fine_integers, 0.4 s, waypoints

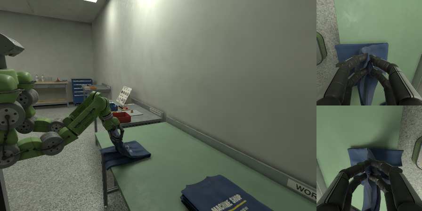R 574 -102 998, 40 0 -92, -92 0 -40, 0, tips 18 -5 147, 18 11 147, -18 4 146, -18 -12 147. L 580 113 997, 40 0 -92, 92 0 40, 0, tips 18 4 148, 18 -12 147, -18 -9 147, -18 7 148. Base. Camera 301 -1071 1435, 48 85 -22, 87 -49 3
57366,-10166,99768,-19888,19974,-4184,0,1787,-498,14692,1842,1082,14658,-1842,402,14617,-1842,-1178,14713,58008,11322,99737,19983,19935,4140,0,1794,391,14760,1842,-1180,14710,-1842,-906,14653,-1842,685,14795,0,0,0

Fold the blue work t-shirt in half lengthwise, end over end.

56234,-10170,97855,-19421,19489,-4957,0,1840,3026,12049,1842,-3677,10811,-1842,-4055,10675,-1842,3718,10812,56877,11328,97844,19474,19423,4956,0,1820,-3306,11902,1842,3781,10722,-1842,3744,10770,-1842,-4169,10458,27,1,-1
